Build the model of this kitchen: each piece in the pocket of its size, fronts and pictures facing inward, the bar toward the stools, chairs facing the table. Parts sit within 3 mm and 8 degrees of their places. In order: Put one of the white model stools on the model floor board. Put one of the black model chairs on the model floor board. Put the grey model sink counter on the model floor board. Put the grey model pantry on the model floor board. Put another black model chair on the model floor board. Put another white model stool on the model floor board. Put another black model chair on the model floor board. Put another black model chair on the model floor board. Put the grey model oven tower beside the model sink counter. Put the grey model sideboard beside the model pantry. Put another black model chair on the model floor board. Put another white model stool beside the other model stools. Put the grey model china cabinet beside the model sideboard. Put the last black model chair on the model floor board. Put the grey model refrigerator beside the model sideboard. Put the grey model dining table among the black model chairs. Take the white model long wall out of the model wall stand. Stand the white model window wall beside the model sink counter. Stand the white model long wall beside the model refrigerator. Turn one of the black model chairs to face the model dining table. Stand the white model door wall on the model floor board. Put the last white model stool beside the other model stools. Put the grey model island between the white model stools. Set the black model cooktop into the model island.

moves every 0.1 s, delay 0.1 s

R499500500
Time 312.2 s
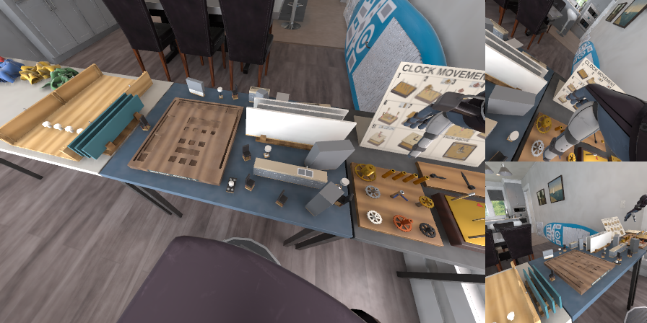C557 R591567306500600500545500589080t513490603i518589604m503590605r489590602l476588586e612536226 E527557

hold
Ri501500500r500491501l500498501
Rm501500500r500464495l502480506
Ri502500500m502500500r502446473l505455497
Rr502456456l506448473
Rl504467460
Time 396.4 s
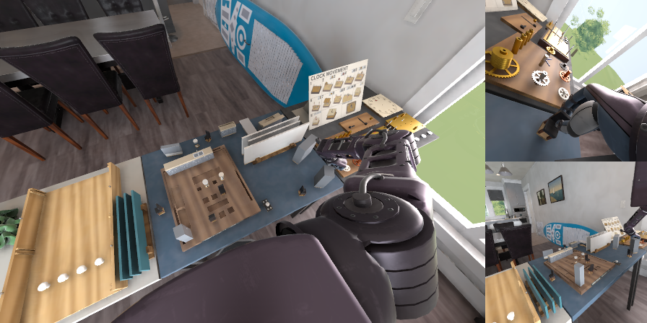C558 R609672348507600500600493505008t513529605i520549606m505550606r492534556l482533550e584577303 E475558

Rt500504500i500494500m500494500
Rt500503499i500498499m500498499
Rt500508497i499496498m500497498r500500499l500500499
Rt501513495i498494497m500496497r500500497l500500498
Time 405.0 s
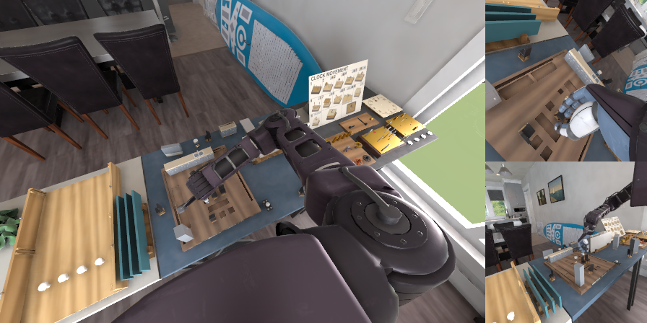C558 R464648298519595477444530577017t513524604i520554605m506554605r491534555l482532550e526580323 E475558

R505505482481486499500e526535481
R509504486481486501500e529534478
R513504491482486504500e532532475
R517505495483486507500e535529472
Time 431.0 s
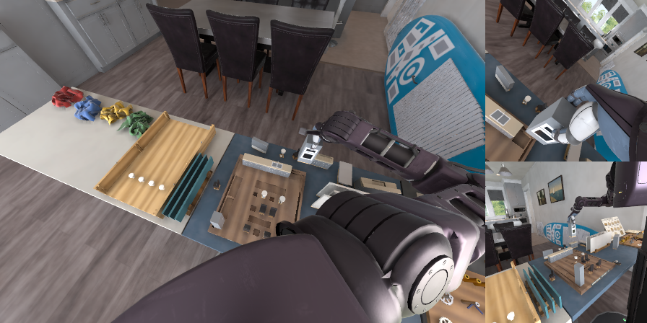C558 R563616340501600499532501595037t513514604i520563605m505564605r491536547l482535543e604573271 E475558

hold
R500511499e501497499
R500523498e502493500
R501534497e501496501
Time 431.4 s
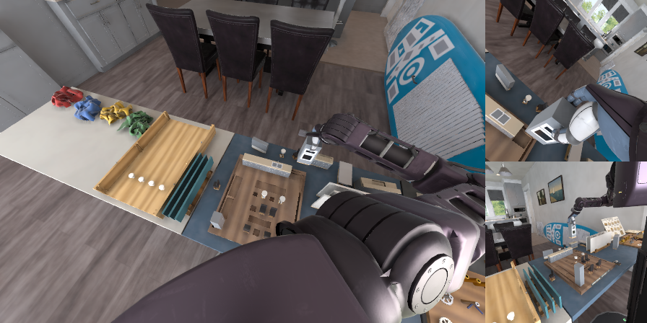C558 R563619340501600499532501595037t513514604i520563605m505564605r491536547l482535543e605572270 E475558

R501538498e499502502
R501534498e498505502
R500526498e498506501
R499523498e497508501
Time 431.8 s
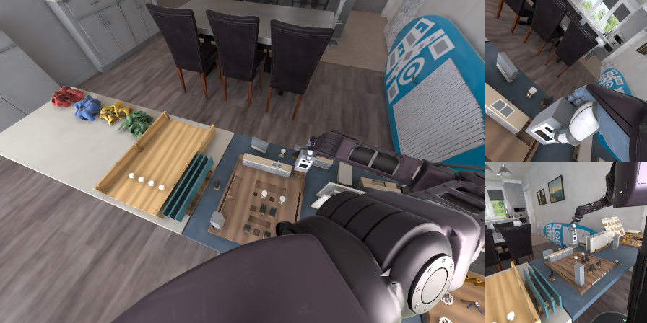C558 R564634339501600499532501595037t513514604i520563605m505564605r491536547l482535543e604572271 E475558

R499523499e496510501
R499527500e494518497
R499530500e492526492
R499525500e492522494
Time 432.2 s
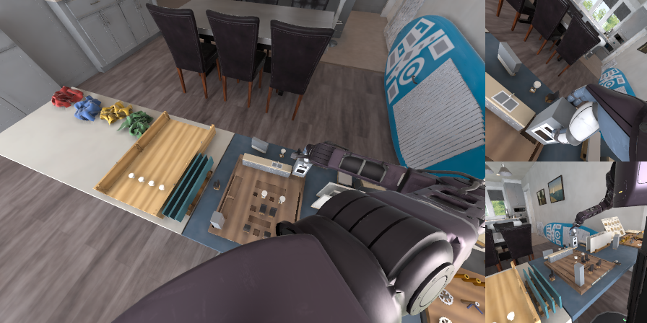C558 R564646339501600499532501595037t513514604i520563605m505564605r491536547l482535543e603577272 E475558

R499517499e495513496
R499508499e498506498
R499502500e499502499
hold
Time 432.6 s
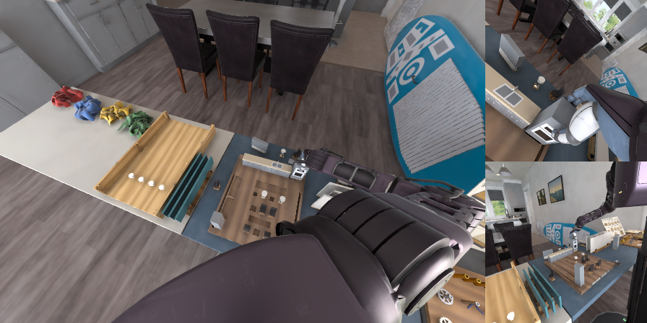C558 R564652339501600499532501595037t513514604i520563605m505564605r491536547l482535543e600584270 E475558

hold
hold
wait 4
R500502500500501500500
R499504500
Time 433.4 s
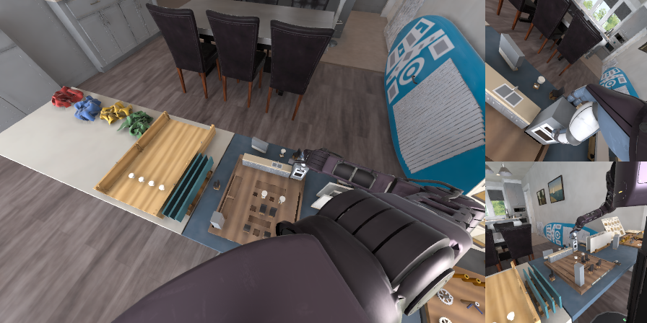C558 R564652339501600499532501595037t513514604i520563605m505564605r491536547l482535543e600584270 E475558

R499505500499501501500
R500503500t502523494i499489498m499490498
R500503500500500500500
R499503500
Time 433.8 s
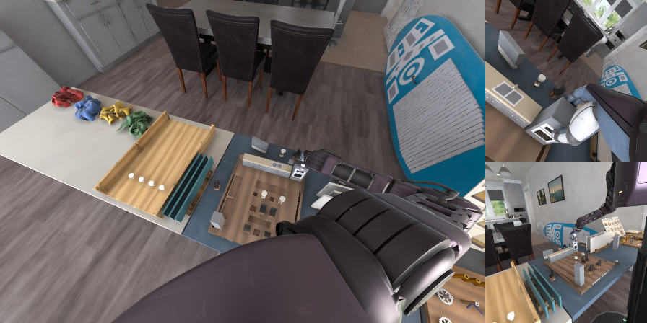C558 R565654339500600498533502594037t513514604i520563605m505564605r491536547l482535543e599585269 E475558

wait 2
R499499500
hold
R499500500t501517496i499491498m500492498
R499501500t500506499i500497499m500497499
R499502500t500499500i500501500m500501500
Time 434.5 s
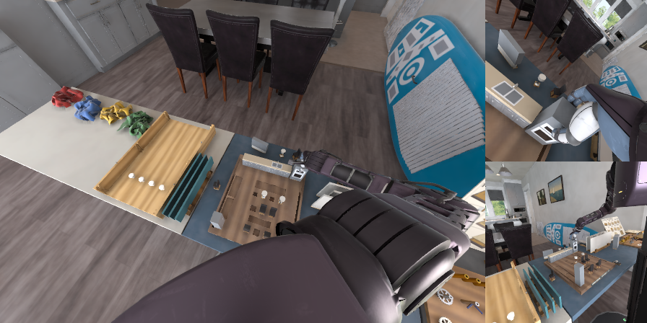C558 R565655339500600498533502594037t513515604i521564605m505564606r491536547l482535543e599586269 E475558

R499502500t500497500i500503500m500503500
Rt500496500i500505500m500505500
Rt500494500i500506500m500506500r500500501l500498502
Rt500496500i499504500m500503500r500498505l500499502
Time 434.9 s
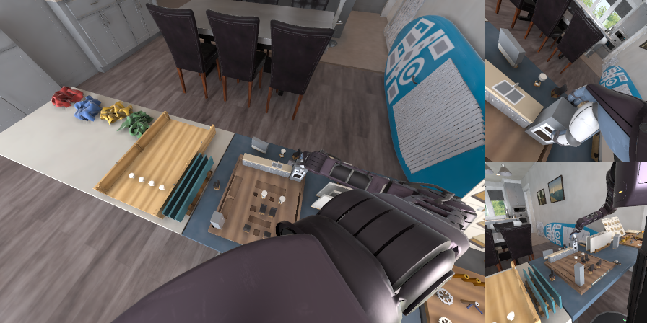C558 R564656339500600498533502594043t512511604i521567605m505567606r491536547l482535543e598587269 E475558

R499497499t500498500i499501500r500499504l500499504
R499486499l500499502
R500474500t500501500r500500502l501498503e510478506
R504472504l501499503e511474508
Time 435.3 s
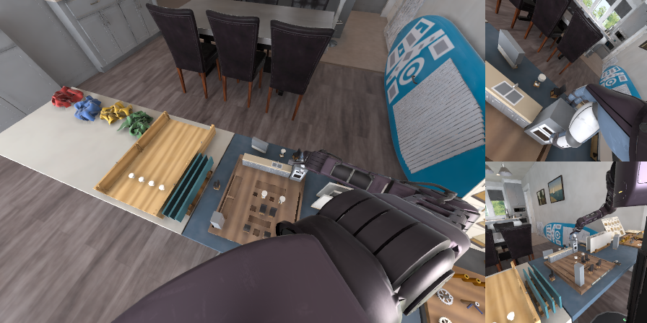C558 R565654339500600498533501594050t512508604i520570605m505570606r491535551l481534546e599585269 E475558

R511476510r500500502l501500503e508476508
R525484520500501500500r500500502l500500502e506478507
R538491529e504480509
R546498531501501500500r500500502e502484511
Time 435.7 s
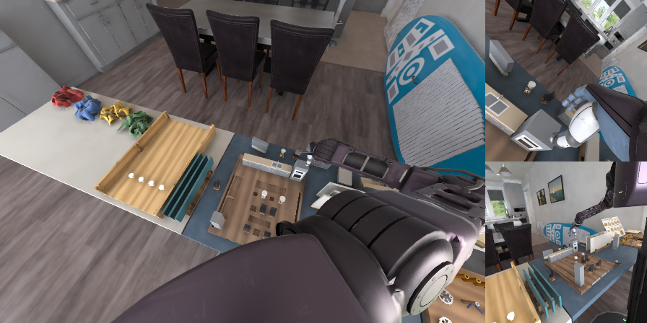C558 R570644343500600499533501594049t512508604i520570605m505570606r492534554l482533549e603575273 E475558

R549502530
R544510524501501499500
R539518519
R530528512501501499500r500499500
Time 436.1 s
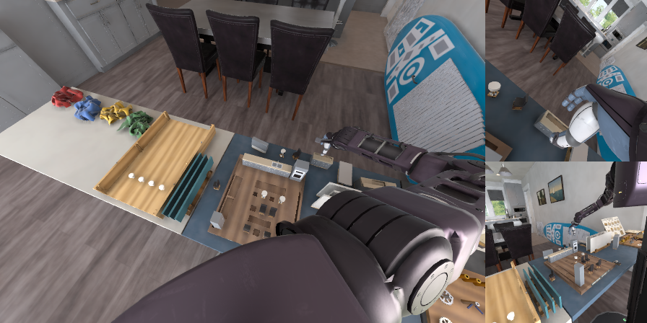C558 R590645356499600499534501594049t512508604i520570605m505570606r492534555l482532550e603569277 E475558

R521535508
R511536504
R503531501
R499518499
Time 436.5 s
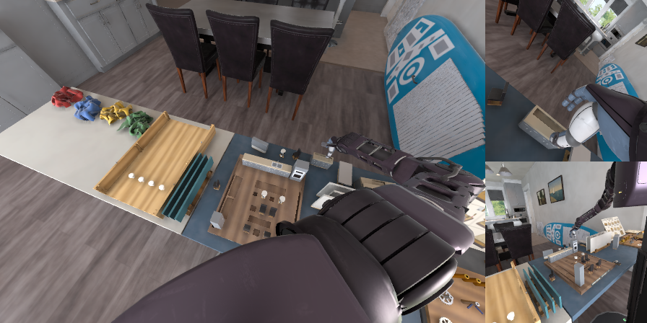C558 R601658360500600500535500594049t512508604i520570605m505570606r492533555l482532550e598580280 E475558

R498506499
hold
hold
hold
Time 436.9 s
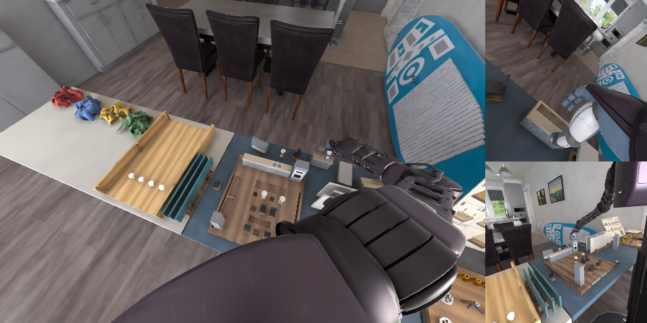C558 R601663360500600500535500594049t512508604i520570605m505570606r492533555l482532550e596584280 E475558

hold
hold
R498499499
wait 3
R498512499
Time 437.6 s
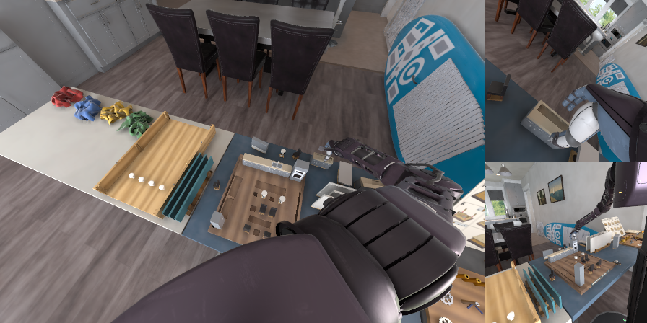C558 R601663360500600500535500594049t512508604i520570605m505570606r492533555l482532550e596584280 E475558

R498523499
R498525500
R499520500
R499512499
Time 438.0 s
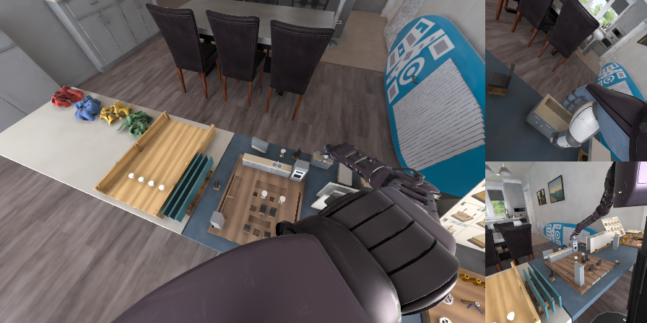C558 R600672360500600500535500594049t512508604i520570605m505570606r492533555l482532550e592590281 E475558

hold
hold
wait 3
R500499500
hold
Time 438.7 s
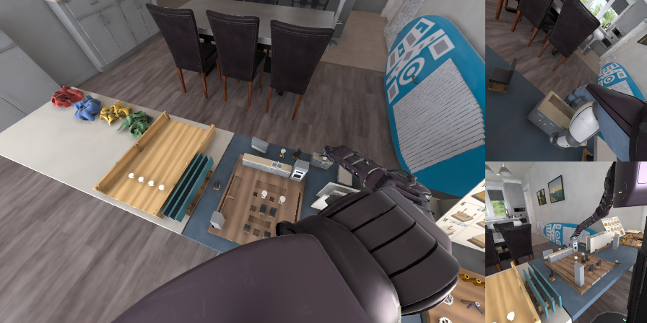C558 R600674360500600500535500594049t512508604i520570605m505570606r492533555l482532550e590592282 E475558

hold
hold
Rt500512500i500488500m501488500
Rt500506500i500497500m500497499
R499499499i500497500m500496500
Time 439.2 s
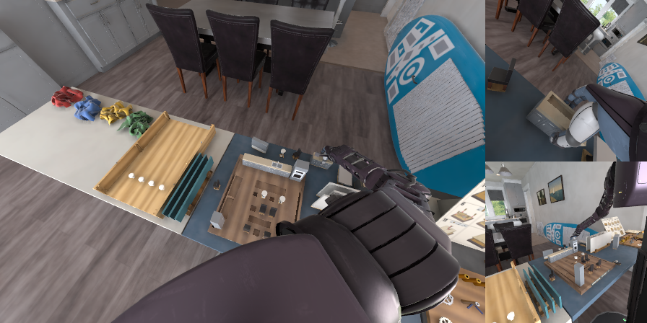C558 R601674360500600500535500594045t512510604i520568605m505568606r492533555l482532550e590592282 E475558

Ri500499500m500498500
Rt501509499i500493499m500493499r500501499l501501499
Rt502518496i499489498m500489497r500500497l501500498
Rt502523494i499488497m500488496
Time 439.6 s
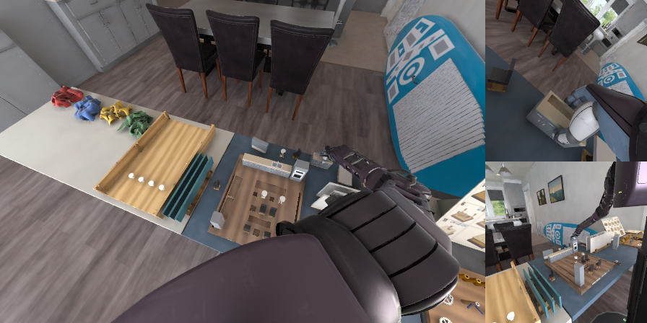C558 R601674360500600500535500594035t512515604i520563605m505563606r492534555l482533550e590592282 E475558

Ri499490498r500500498l500500498
R498491500i499488498r500500498l500500498
R496477500500499500500m499488497r500500498
R491464501500497500500r500500498l501501498
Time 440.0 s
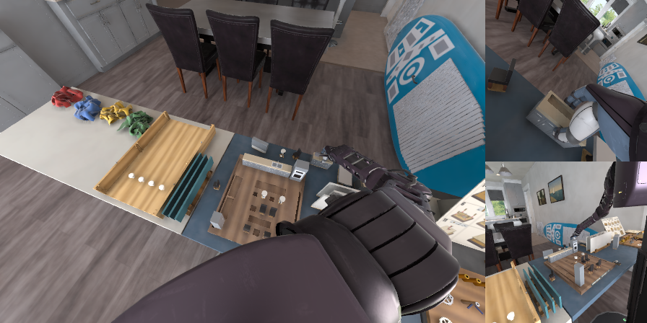C558 R601673360500600500535500594033t513517604i520562605m506562605r492534552l482533547e591591282 E475558

R482457504500495500500t501522494r500500498
R470457507500492500500
R458463509500488500500m500489496r500500498l500500498
R448472509499485500500
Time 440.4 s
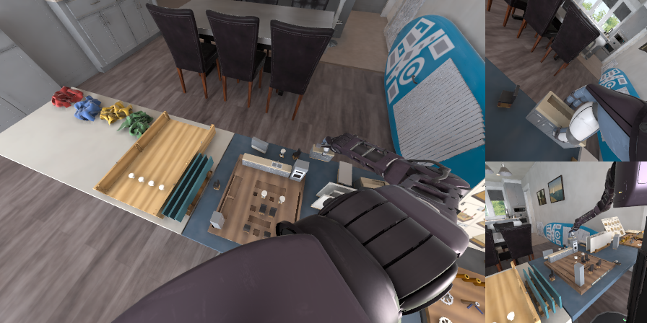C558 R594657362500600500529500596032t512516604i520561605m505561606r492534550l483534545e598580281 E475558

R442481509499483500500
R439488506500482501500
R437491502500481501500r500501499l500501499
R436492498500481500500
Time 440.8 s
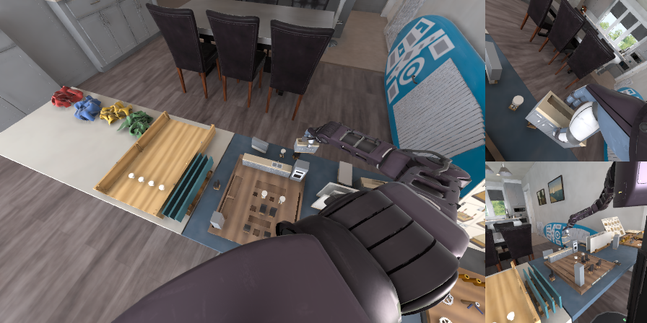C558 R571648365501600500505500600032t512516604i520561605m505561605r492534549l482534544e596579285 E475558

R437492495500481500500
R437492492500480501500
R438492488500480501500t502522494r499501499l500501500
R438492484500480501500
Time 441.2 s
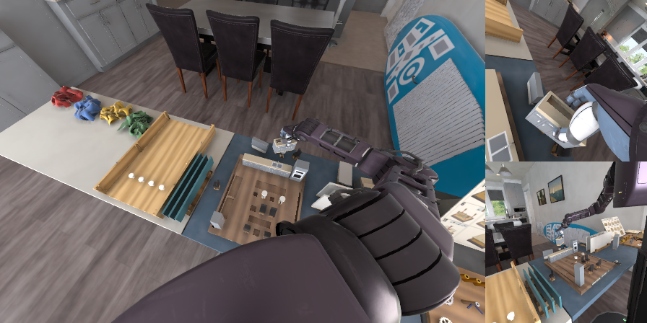C558 R544645364501600500477500597032t512516604i520561605m505561605r492534548l482535543e590586289 E475558

R440492480500480500500
R441492476500480500500
R444492472500480501500
R446491469500479501500
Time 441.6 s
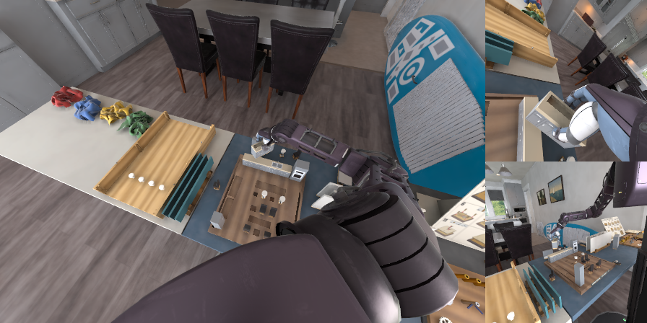C558 R518642356501600500449500586032t512516604i520561605m505561605r491535547l482535543e582592294 E475558

R447491465500478500500
R449491461500478500500
R452491458500478500500
R456491456499478500500
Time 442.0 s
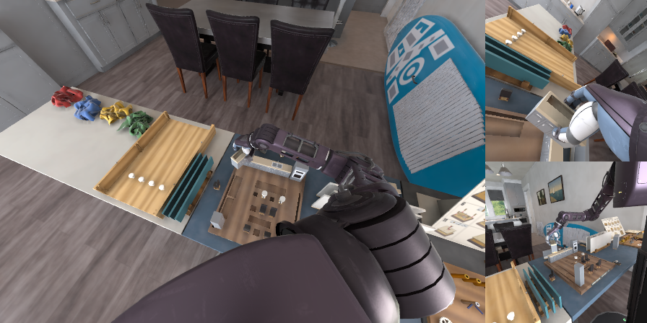C558 R496638341501600501425500566032t512516604i520561605m505561605r491535547l482535543e574597297 E475558

R460492453499478501500
R468493457500481501500
R476494465500485500500
R486495478499490500500
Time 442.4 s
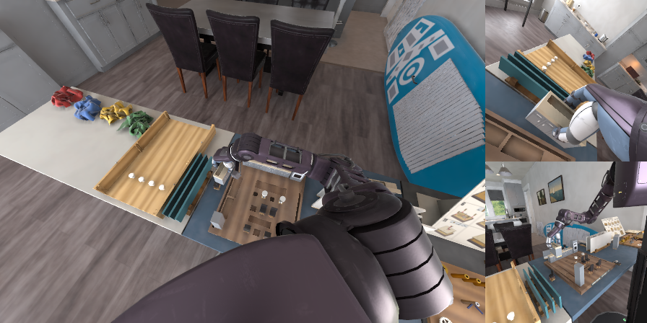C558 R480635323500600501408500539032t512516604i520561605m505561605r491535547l482535543e565602299 E475558

R494498490
R498499497
R499500499500500500500
hold
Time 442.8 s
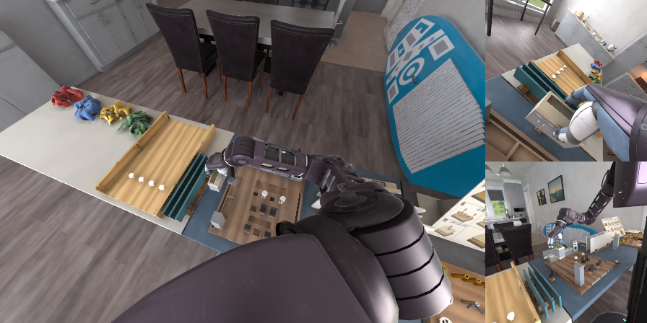C558 R476634317500600500405500531032t512516604i520561605m505561605r491535547l482535543e563603300 E475558

B496501500
B483503499
B469505497
B461507496
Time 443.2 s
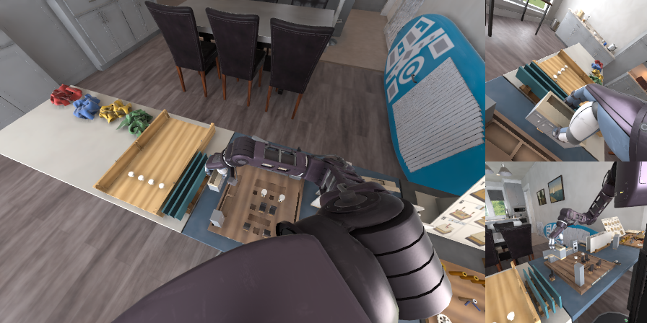C559 R476634316500600500405501531032t512516604i520561605m505561605r491535547l482535543e563602299 E475558

B463507497
B474505498
hold
hold
